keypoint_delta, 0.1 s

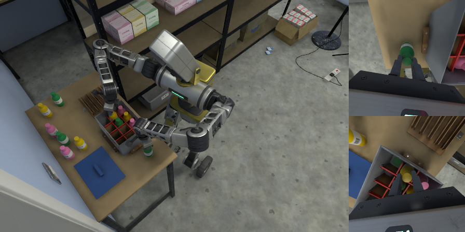R -377 1150 748, -21 98 2, 7 -1 100, 25. L -167 1173 545, 0 100 0, -44 0 90, 25. Base. Camera 1295, -1 85 53, 100 2 0

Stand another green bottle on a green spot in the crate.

R501516500500499504500499495 L500500500502500495498500504 B500500500
